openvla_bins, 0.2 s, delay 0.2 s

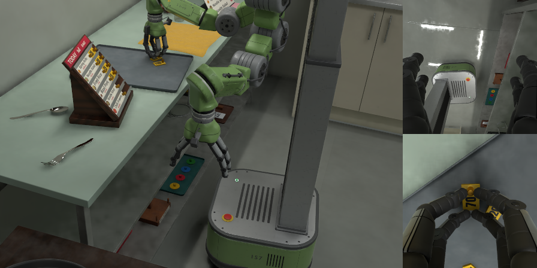R -193 -335 2107, -4 83 56, 75 40 -53, 7, tips 18 -10 147, 18 13 147, -18 9 147, -18 -7 147. L -2 83 1384, -4 83 55, -96 -19 21, 126, tips 18 74 147, 18 -74 147, -18 -74 147, -18 74 147. Base. Camera 927, 4 -83 -56

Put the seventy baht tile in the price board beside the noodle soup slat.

128 128 128 128 128 128 0 128 135 126 128 119 125 128 124 124 128 135 124 128 128 128 128 128 128 255 128 128 128 128 128 128 128 128 128 128 128 128 128 128 128
